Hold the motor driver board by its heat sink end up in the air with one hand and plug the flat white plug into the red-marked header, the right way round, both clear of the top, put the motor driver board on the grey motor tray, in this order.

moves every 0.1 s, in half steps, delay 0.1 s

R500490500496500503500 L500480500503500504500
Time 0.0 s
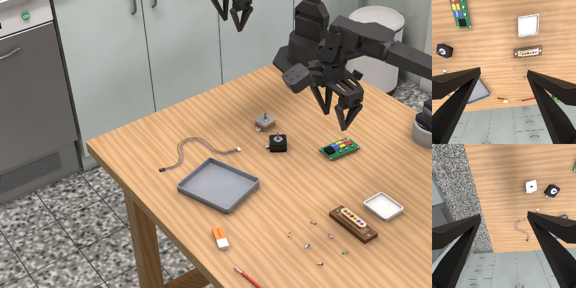C537 R494706647501600501544501410066 L545716554502600499543499410066

R503496493498500502500 L504482501504504501500
R510506482 L508486503508508497500
R523522460 L513490508517518490500
R535538436498498500500 L518496510526524482496
R551548416498496500500 L522492515536530481500
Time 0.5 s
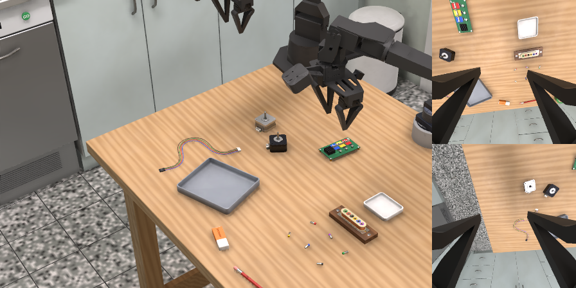C537 R496708644500600501543501410066 L547716555506600504537501407066

R563552402 L527486518544532482500
R576554398 L529482522548532483500
R587556401498494500500 L530480524553530486497
R596558407 L527478522555526488500
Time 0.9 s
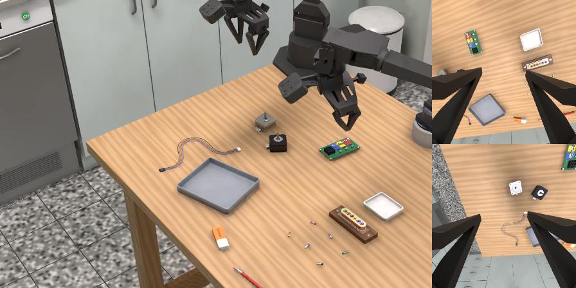C537 R506717629500600501544501410066 L550718558522595523521519404059

R601560415 L525478521557522492500
R606562422 L521478519560518493500
R611560427498496500500 L519476518560512497497
R618558433 L512476516561508501500
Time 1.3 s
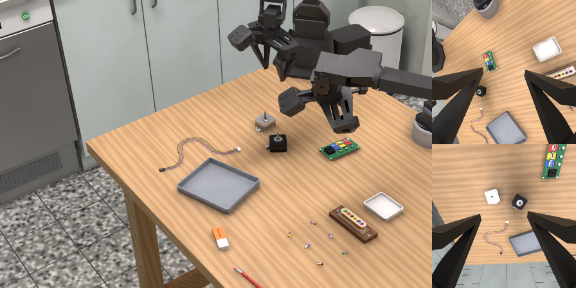C537 R522728615500600501545501411066 L554720562535582546511546412056

R625554440496496501500 L509474517561502503500
R628552447496496501500 L502474516562498507500
R631552457 L498476512560494510497
R623556468498496500500 L491476507558488512500
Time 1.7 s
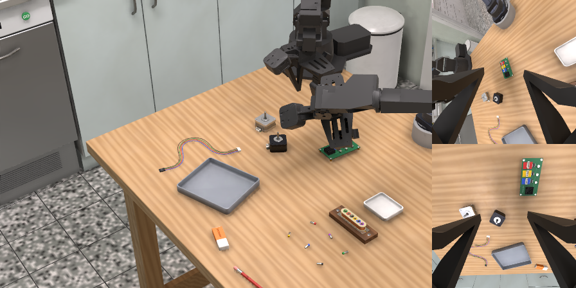C537 R542737605500600500547500412066 L555722564537562569509571431053

R612562478498496500500 L484476502557484514500
R587570485 L477482495555478514500
R559576491 L468492488552474513497
R531570493 L463496479548468513500
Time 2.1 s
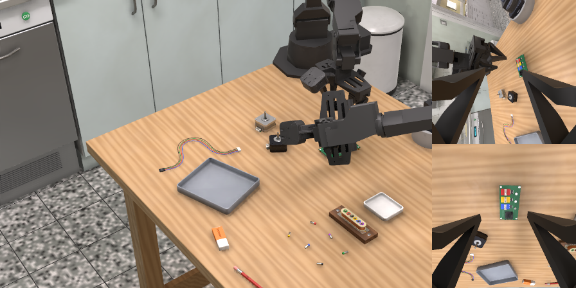C537 R560748602500600500548501412066 L552723564529540587510589456050

R511556494 L458496474547464515500
R501536496 L453500466543460516500
R499520496 L450500459539456519497
L447502453533454517500
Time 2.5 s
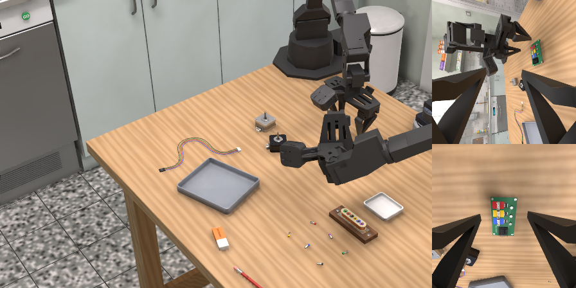C537 R562758602500600500549501413066 L546725560509518598507598481047

L446504447529454516500
L452502450524458513500
L462502459518466510500
L476498471511478506500
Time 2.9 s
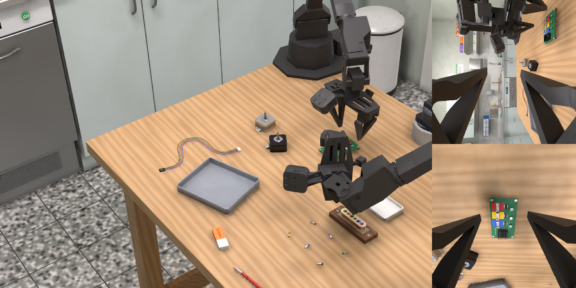C537 R562759602500600500549500413066 L537727552482502598501600498047

hold
hold
hold
hold
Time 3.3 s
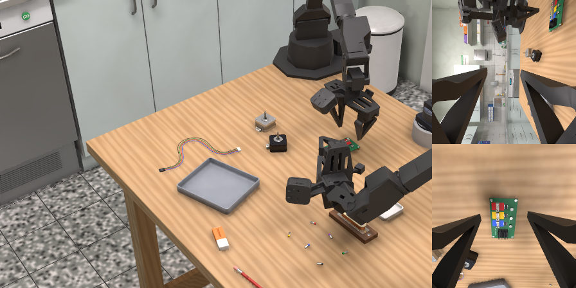C537 R562759602500600500549500413066 L536727550478500598500600500047

R496506499498506498500
R494520499498512498500
R490534499497516496500
R489542495497516496500
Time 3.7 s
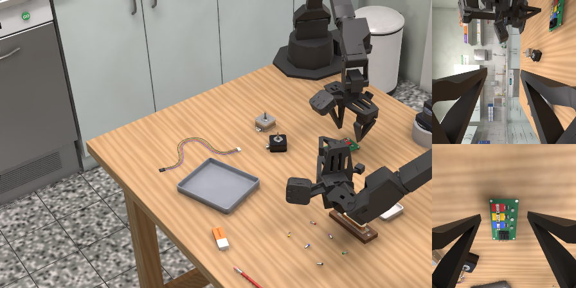C537 R562762602500600500544500410066 L536727550478500598500600500047

R491540495
R495532495
R499518496
hold
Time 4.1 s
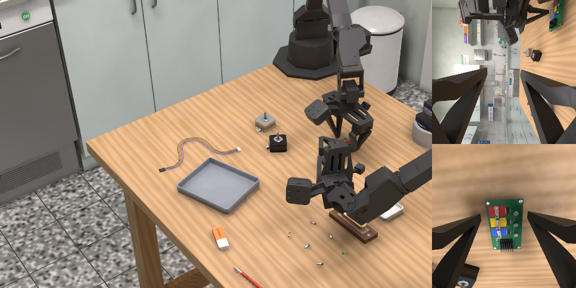C537 R561768602501600500541499409066 L536727550478500598500600500047

hold
R502496498498502500460
R502496498498502500460
R502496498498500500460
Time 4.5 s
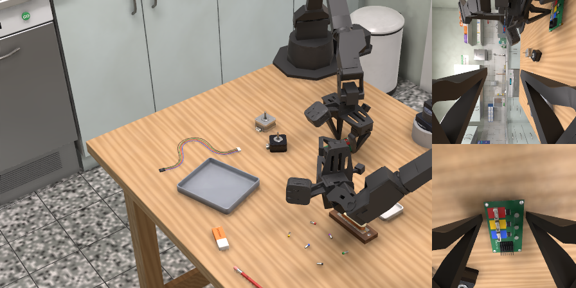C537 R561769602501600500540499408053 L536727550478500598500600500047

R502496498498500500460
R502496498498500500490
R502496498498500500490
R502496498498500500490
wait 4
R501474494496498501500 L498486498
R501452492494496501500 L500480498501500506500
R492432487492486501500 L500478498
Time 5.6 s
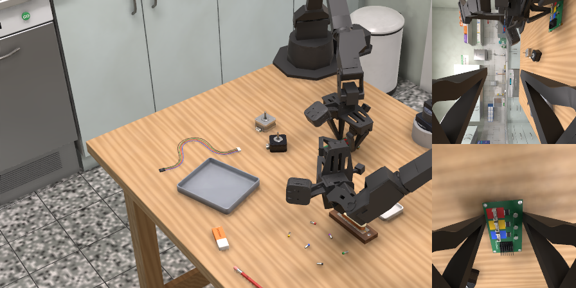C537 R560768602501600501540501408049 L536727550478500598500600500047

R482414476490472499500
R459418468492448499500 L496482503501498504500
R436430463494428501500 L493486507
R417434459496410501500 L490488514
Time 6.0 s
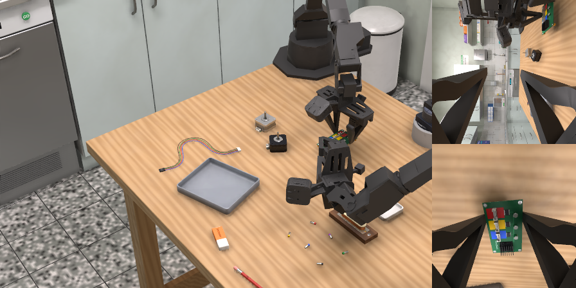C537 R556760600501600501564500423049 L536727550477500597500600500047

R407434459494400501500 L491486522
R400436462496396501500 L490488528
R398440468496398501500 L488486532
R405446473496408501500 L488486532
